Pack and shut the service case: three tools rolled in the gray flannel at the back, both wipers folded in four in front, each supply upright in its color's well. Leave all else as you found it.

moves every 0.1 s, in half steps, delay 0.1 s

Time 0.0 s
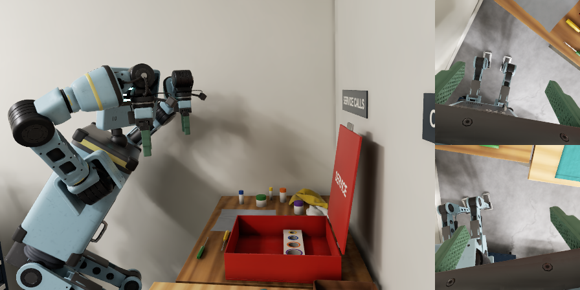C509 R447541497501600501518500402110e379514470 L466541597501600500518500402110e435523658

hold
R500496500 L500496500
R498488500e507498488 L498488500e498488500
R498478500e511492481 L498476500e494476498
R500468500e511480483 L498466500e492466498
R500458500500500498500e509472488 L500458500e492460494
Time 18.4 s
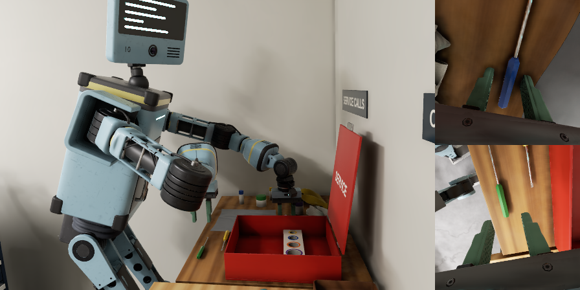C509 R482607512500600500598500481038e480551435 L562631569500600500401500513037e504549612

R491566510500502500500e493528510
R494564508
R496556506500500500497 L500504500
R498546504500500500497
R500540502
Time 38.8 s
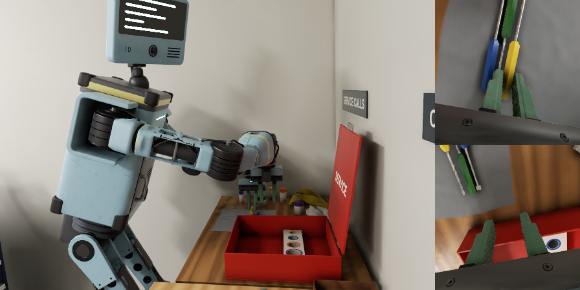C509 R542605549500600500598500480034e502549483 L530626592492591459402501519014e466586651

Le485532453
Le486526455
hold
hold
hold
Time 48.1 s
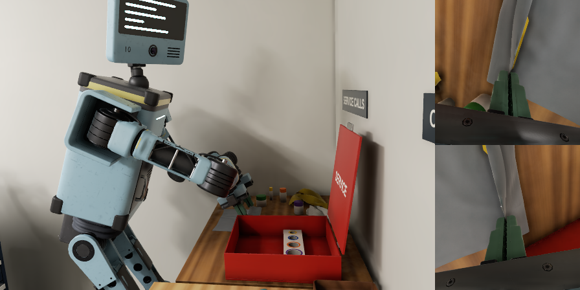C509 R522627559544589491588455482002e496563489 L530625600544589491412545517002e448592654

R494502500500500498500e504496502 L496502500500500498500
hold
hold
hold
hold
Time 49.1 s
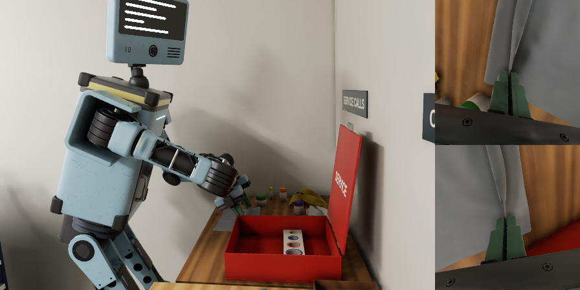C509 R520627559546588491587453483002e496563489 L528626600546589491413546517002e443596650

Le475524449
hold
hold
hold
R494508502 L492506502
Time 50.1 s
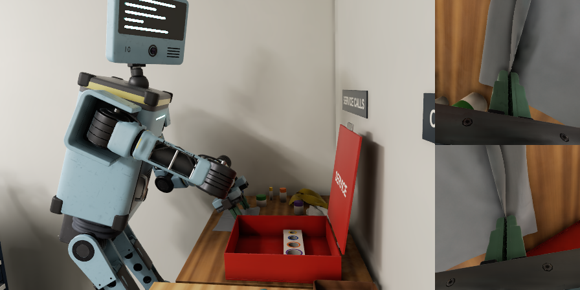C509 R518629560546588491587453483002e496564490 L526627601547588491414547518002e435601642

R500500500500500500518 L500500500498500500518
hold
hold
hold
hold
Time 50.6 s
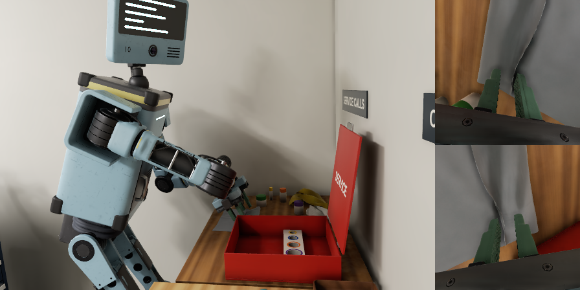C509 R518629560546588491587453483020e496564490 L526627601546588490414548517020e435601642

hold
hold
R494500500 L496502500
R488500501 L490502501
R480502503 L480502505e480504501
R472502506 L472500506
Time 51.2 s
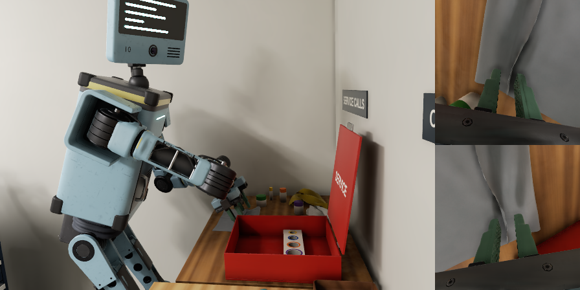C509 R517629560546588491587453483020e495564490 L525628601546588490414547517020e434601643

R468498506500500502500 L466498506502500502500
R466492506500500504503 L465492508502500504503
R466484506502500508500 L465486508502500508500
R466476506501500512500 L465476508501500512500
R466470506503500514500 L466470506503500514500
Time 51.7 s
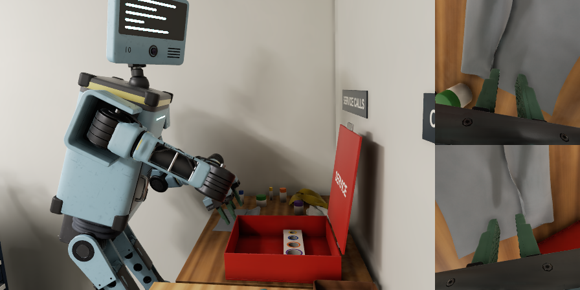C509 R508627562542590492589457482023e495566491 L516625603543590491412544518023e428601645

R468472506503500512503 L470470506503500514503
R478478505501500510500 L478476505503500510500
R484486503500500508500 L486486503502500508500
R492492502 L492494502
hold
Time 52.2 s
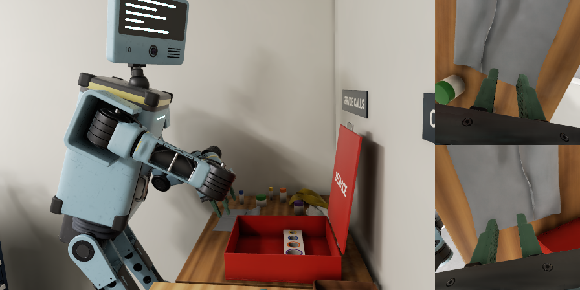C509 R501621563533594493592466482026e495566491 L509619604534594493408534518026e431600646

hold
hold
R498504502502500504500 L496504500502500504500
R492510504503500510500 L492510502501500510500
R484518507503500518500 L484518501503500518500
R475524509505500524500 L478524503505500524500
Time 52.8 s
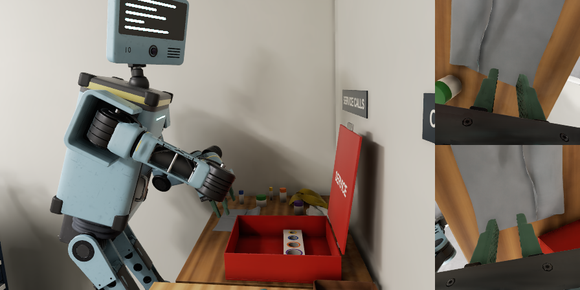C509 R500622564530595494593469481026e494566491 L508620604530595494407531519026e432600646

R473526511507500526500e490512495 L476526503507500526500
R477528509505500526500 L476528501507500526500
R484526507505500522500 L484526501505500522500
R488526503503500516500 L490526501503500516500
R494524502503500512500 L494522502501500512500e514496507
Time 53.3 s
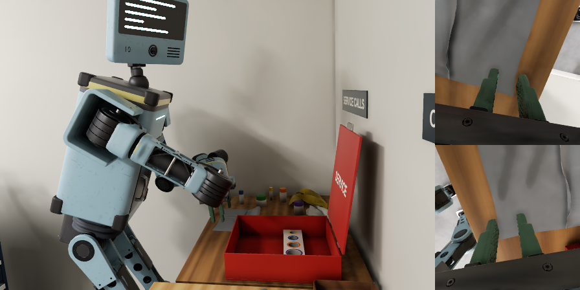C509 R494629566508600498598492480026e492570490 L502627605508600498402509520026e436601643

R498520502502500508500 L496520500501500510500e515494515
R500516500502500506500 L500516502502500506500e513492515
R500510500 L500510502502500504500e509494511
R500504500500500502500 L500504500e506496506
hold
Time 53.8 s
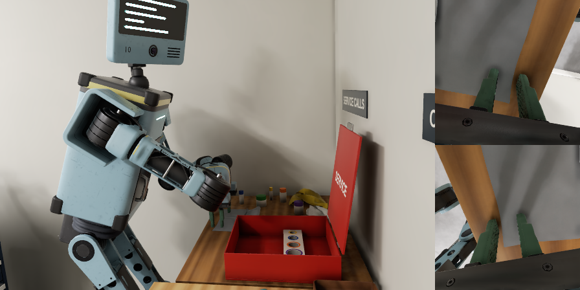C509 R493633566501600500598499480026e490572490 L502632605500600500402500520026e439599646

hold
R502504500500500500491 L502502500500500500491e504496506
R504504498500500500483 L504502498500500500483e509494511
R506504498 L506502498e511492513
R504504498500500500495 L506502498500500500495e511492513
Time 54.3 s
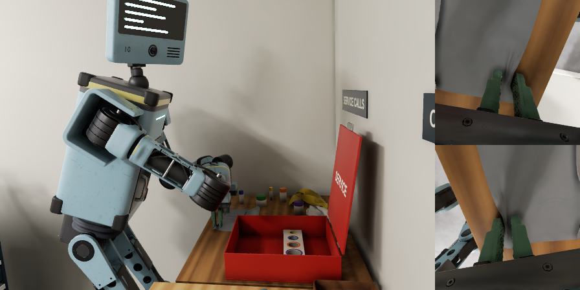C509 R494633566500600500598500480008e491572490 L502632605500600500402500520009e440598647

R506504498 L506504498e511492513
R506504498 L506504500e511494511
Le508496506
R504504498
hold
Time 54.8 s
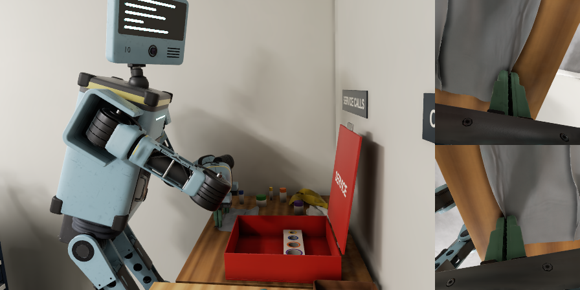C509 R495633566500600500598500481002e491572490 L503632605500600500402500520002e443597650

hold
hold
R504498498500500498500 L504498500500500498500
R508492496498500496500 L508490498498500496500e509490515
R512478497498500492500 L512476499498500492500e517482525
R516466497499500488500 L516464499499500488500e520476529
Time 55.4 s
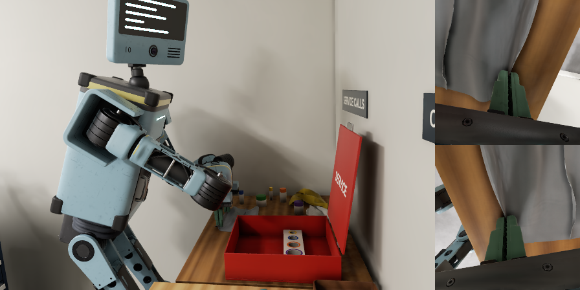C509 R496632566502600499598498481002e491571489 L504630604503600499402503520002e444596651

R520460495497500486500 L518460495497500486500e522476529
R520460495497500486500 L520460495497500486500e519482519
R524464493497500488500 L526464495497500488500e520490507
R530466494497500490500 L530464494497500490500e528486506
R535468492498500492500 L532468494498500492500e536480510
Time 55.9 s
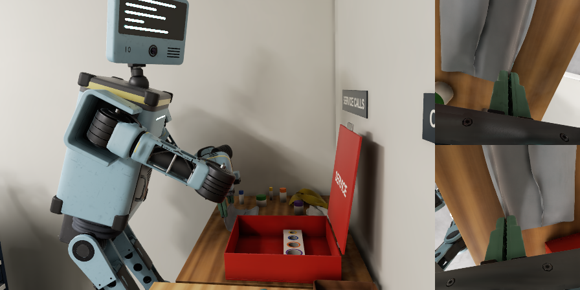C509 R502622564514599497597486481002e495566489 L510620603515599497403515519002e449591657

R536470494498500492500 L534472494498500494500e534482504
R538476492 L536476492498500496500e532488494
R538480492 L538480492e538484494
R541486490 L538486492500500502500e546476499
R540492492502500504500 L538490492502500504500e550472499
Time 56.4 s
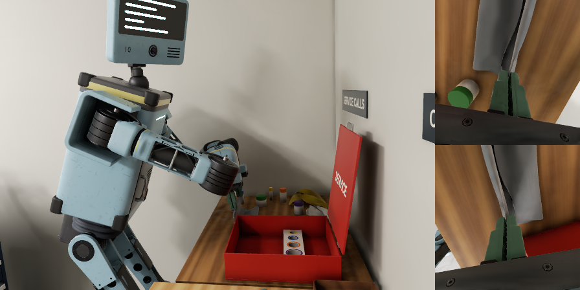C509 R512615562518598496596481481002e498561488 L520613601519598496404519519002e459586657

R542496492502500508500 L540496492502500506500e548472493
R542498492501500510500 L540500492501500510500e545478484
R538506492503500512500 L538506492501500512500e543478480
R536516492503500514500 L535514492503500514500e545476480
R536520494503500516500 L535518492503500516500e541480474
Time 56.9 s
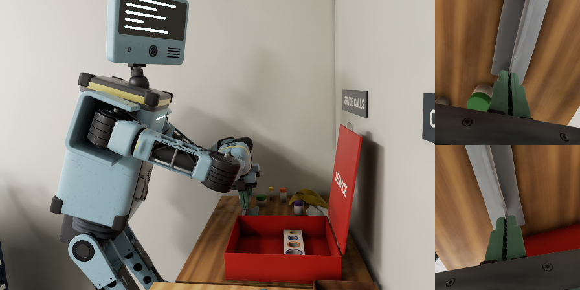C509 R523615560509600498598491481002e499558487 L530613599510599498402510520002e471580655

R534522494503500518500 L532522494503500518500
R530524496503500518500 L530526496505500518500
R528528496503500518500 L528530496505500518500
R524530495505500518500 L524530495503500518500
R520532495505500516500 L520530495503500518500
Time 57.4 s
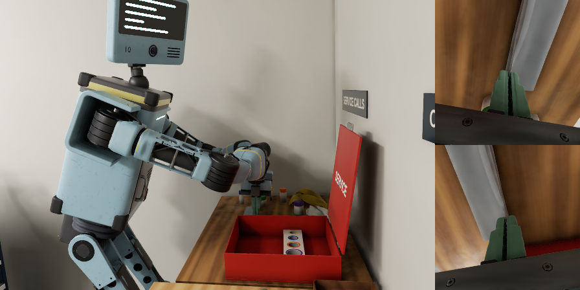C509 R531622559492600501598508480002e498559491 L539620598492600501402492520002e481576646

R514526497503500512500 L512524497503500514500
R508516498502500508500 L508514498502500508500
R504506500500500504500 L504508500
hold
L500500500
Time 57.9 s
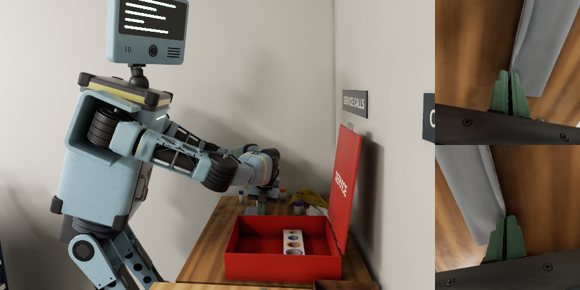C509 R534626558483598503597518481002e498560495 L541625597483599503403483520002e486574639

L500500500502500500500
hold
hold
hold
hold
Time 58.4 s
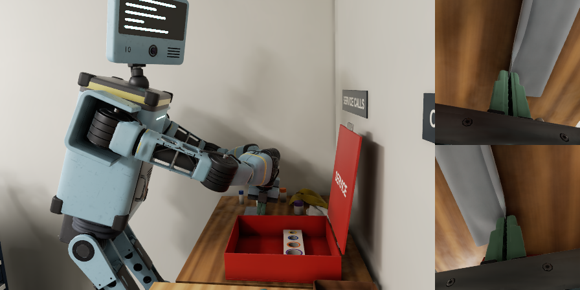C509 R534626558483599503597517481002e498560496 L541625597483599503403483519002e486574638

R504502498500500502500 L502502500500500502500
R508506498500500504500 L506504498
R512508499502500504500 L510508497500500504500
R514510497502500504500 L514510497502500506500
R514510497502500506500 L514512497502500506500
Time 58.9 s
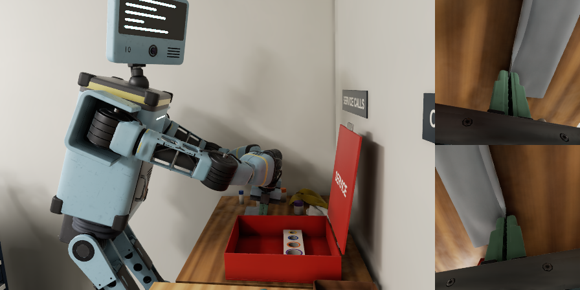C509 R536628558481598504596520481002e498560497 L543626597481598503404480519002e487574637

R514510499502500506500 L514510497502500506500
R512508499500500504500 L512508499
R508506498500500502500 L508506498500500502500
R504504498500500502500
hold
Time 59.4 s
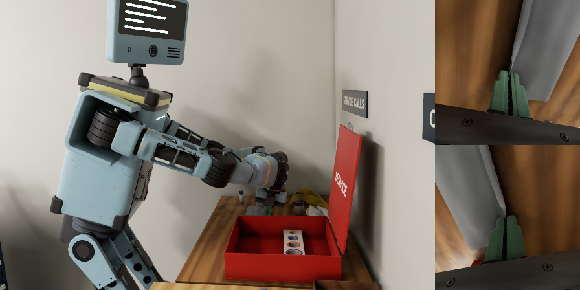C509 R539630557477597505595524481002e497559503 L546628596477597504405476519002e491571631

hold
hold
hold
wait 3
R500502500500500500518 L502504500500500500518
R502506500 L502506500
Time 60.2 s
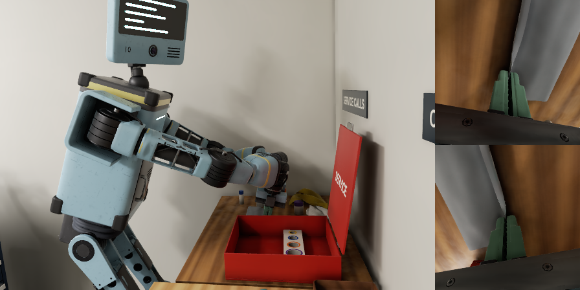C509 R539630557476597504595524481003e497559503 L546628596477597504405476519002e491571631

hold
hold
hold
hold
hold
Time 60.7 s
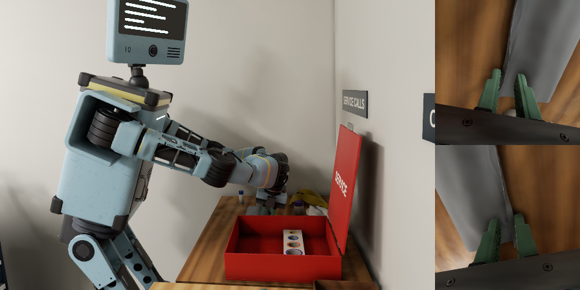C509 R539631557476597504595524481020e497559504 L546629596477597504405476519020e491571631

R506500498500500498500 L508500498500500498500
R514500497498500494500 L516502497498500494500
R524500495497500488500 L526500493497500488500
R530500496497500482506 L532498494497500482505
R526490497497500482500 L536486496497500480500
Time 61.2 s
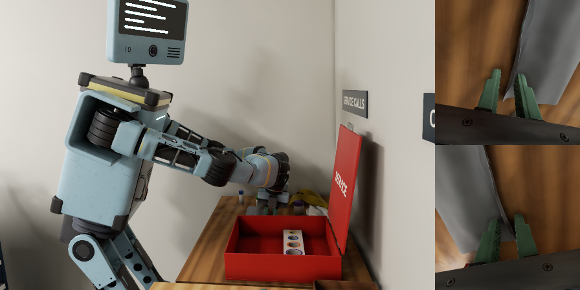C509 R542631556482598503596518481020e497558504 L550629595483598503403483520020e491571630

R516478501497500484513 L534474502497500482508
R504464508497500486500 L532458508495500482500
R491456512499500486510 L530448510495500482509
R481454515499500488500e512484471 L529444516497500484500
R473458519499500490509 L527446520497500486508
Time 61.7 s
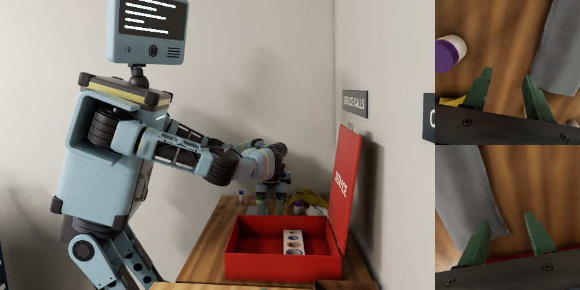C509 R544622558497600501598503480047e499556498 L559619597500600500402500520042e491569635

R464464530498500492500 L526450530499500490500
R454472538498500492507 L528454536498500494507
R450476541498500492500 L528458538
R452480539498500492503 L526462537500500498503
R464486530498500494500 L518472529500500498500
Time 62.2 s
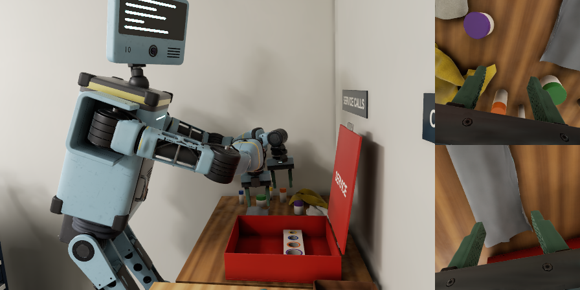C509 R534614567506600499598494480066e500554496 L566606605507600498402507520060e493564640

R477490519 L511482519500500498500
R488494507 L506492508
R496498502500500500500
hold
hold
R500506508
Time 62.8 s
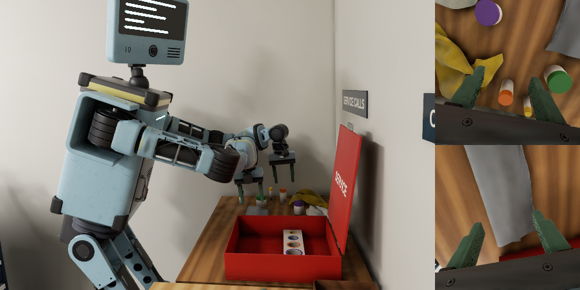C509 R529612570508600498598491480066e500554499 L568603609508600498402509520060e494561642

R501514518500500502504
R500526530
R502534542500500502500
R502540544502500504500
R502540538502500504500
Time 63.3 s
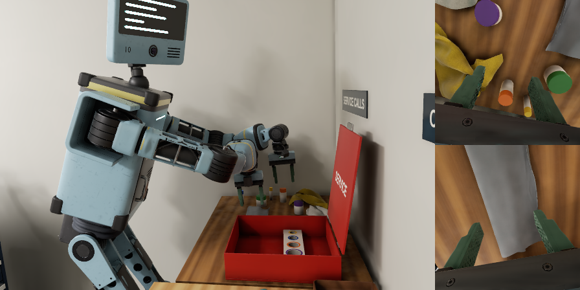C509 R529617576507600498598493480070e498556506 L568603609508600498402509520060e494561642

R501542526502500504500
R501540514502500504500
R502538506502500504500
R500536502502500504500
R500526500500500504500
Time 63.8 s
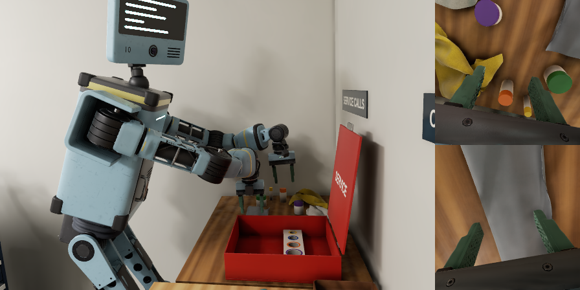C509 R529628582502600499598498480070e493559516 L568603609508600498402509520060e494561642

R500516500
R500508500
hold
hold
hold
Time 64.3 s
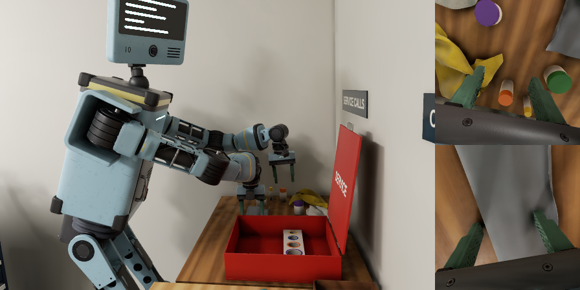C509 R529633582500600499598500480070e492561518 L568603609508600498402509520060e494561642

R502500500502500500496
hold
R500500500500500500496
hold
R500500500500500500496
hold
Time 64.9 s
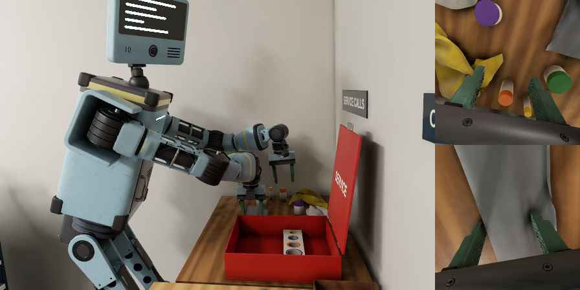C509 R529633582500600500598500480062e492561517 L568603609508600498402509520060e494561642

R500500500500500500496
hold
R500500500500500500496
hold
R500500500500500500496
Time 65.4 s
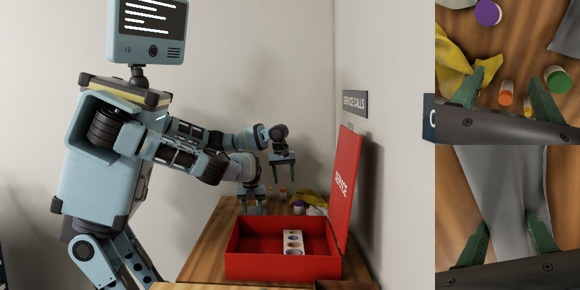C509 R529633582500600500598500480050e492561517 L568603609508600498402509520060e494561642

hold
R500500500500500500496
hold
R500500500500500500496
hold
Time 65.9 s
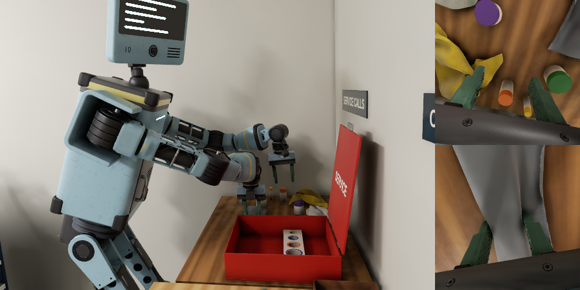C509 R529632582500600500598500480042e492561517 L568603609508600498402509520060e494561642

R500500500500500500496
hold
R500500500500500500496
hold
R500500500500500500496
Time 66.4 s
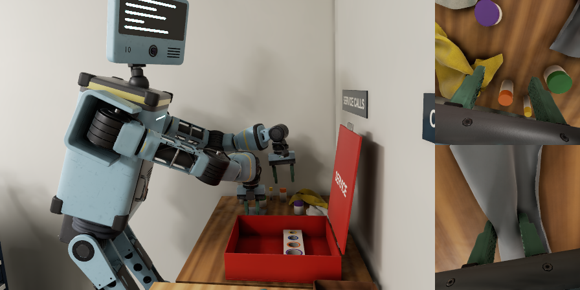C509 R529632582500600500598500480030e492561517 L568603609508600498402509520060e494561642

hold
R500500500500500500496
hold
R500500498500500500496
hold
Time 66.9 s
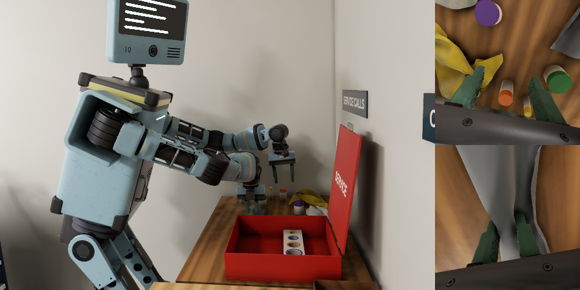C509 R529632582500600500598500480023e492561517 L568603609508600498402509520060e494561642

R500500500500500500496
hold
hold
R500502500500500500496
hold
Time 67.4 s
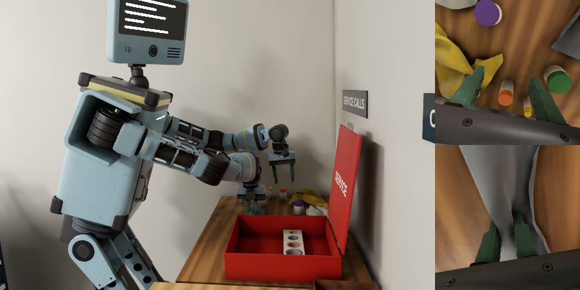C509 R529632582500600500598500480018e492561517 L568603609508600498402509520060e494561642

hold
R500496500
R500490500e506490496
R502480498498500498500
R502472496
R500466496500500496500
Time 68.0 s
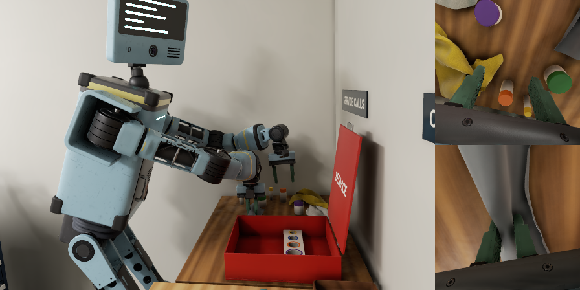C509 R530630582501600500598499480018e493559516 L568603609508600498402509520060e494561642

R502462494500500494500
R505460488498500492500
R509456484496500492500
R511454479497500490500
R511458479499500490500
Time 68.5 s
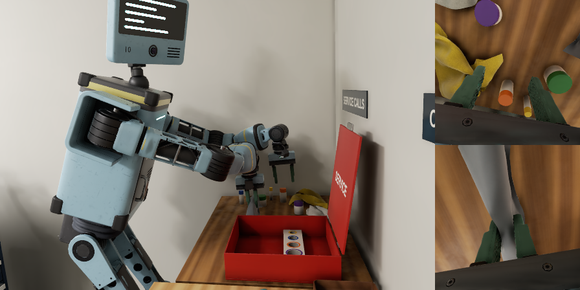C509 R531620580507600498598493481018e497556511 L568603609508600498402509520060e494561642

R509468482498500492500
R505480490498500496500
R502490494
R502496498
hold
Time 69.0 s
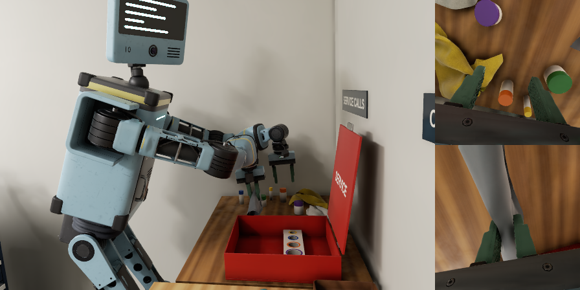C509 R533612576513599497597487481018e499553506 L568603609508600498402509520060e494561642

hold
R500500502500500498500
hold
hold
hold
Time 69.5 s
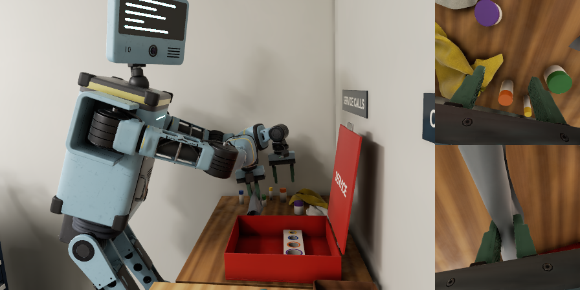C509 R533612576514599497597486481018e499553506 L568603609508600498402509520060e494561642

hold
hold
hold
hold
hold
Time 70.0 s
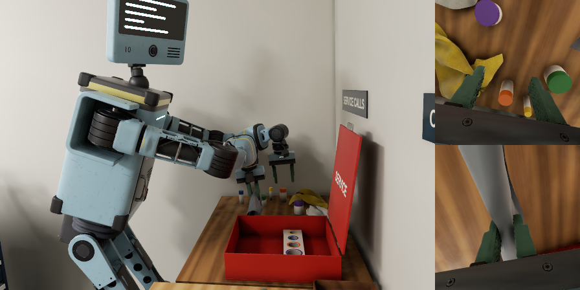C509 R533612576514599497597486481018e499553506 L568603609508600498402509520060e494561642

hold
R500490498
R500480494500500498500
R503464490500500496500e511478485
R503452486498500494500
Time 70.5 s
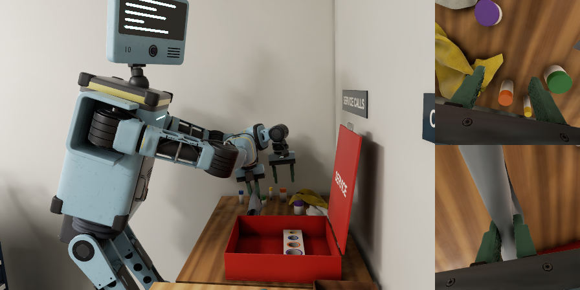C509 R533610576514599497597485481018e500552505 L568603609508600498402509520060e494561642

R503444480496500494500
R501448474498500494500
R500460458498500494500
R497476442498500496500 L500500500
R494486428498500496500
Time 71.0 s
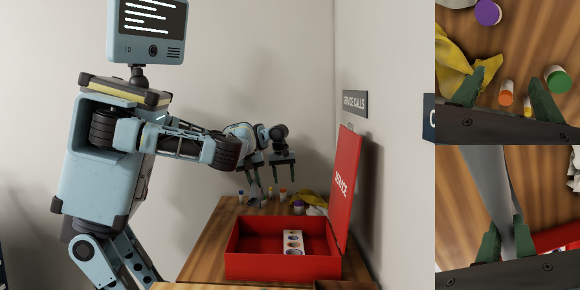C509 R534597569520598496596479481018e503546497 L568603609508600498402509520060e494561642

R492494419498500496500
R493500415e495498414
R493500415500502498500e491496415
R493498415500500496500e487496415
R491498415498500496500
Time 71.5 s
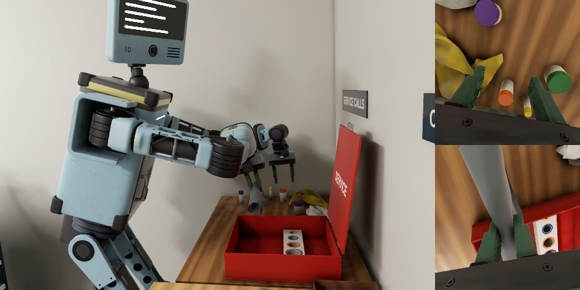C509 R532595548524597495595476481018e502546476 L568603609508600498402509520060e494561642

R493498415498500496500
R493498415498500496500
R493498415
R493498417498500498500
R496502424498500496500
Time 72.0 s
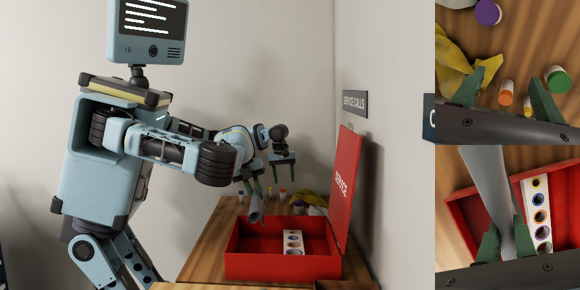C509 R530595525528596495594472482018e496545454 L568603609508600498402509520060e494561642

R500510430498500496500
R509520444498500496500
R518528461
R522534471500502496500e485504483
R521534477
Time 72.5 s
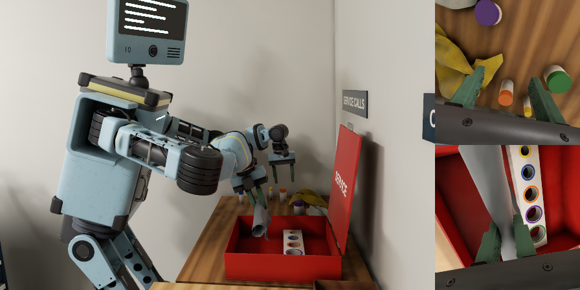C509 R531598508531595493593468482018e487545440 L568603609508600498402509520060e494561642

R517526483500500496500
R511516489
R504506494
R502502498
hold
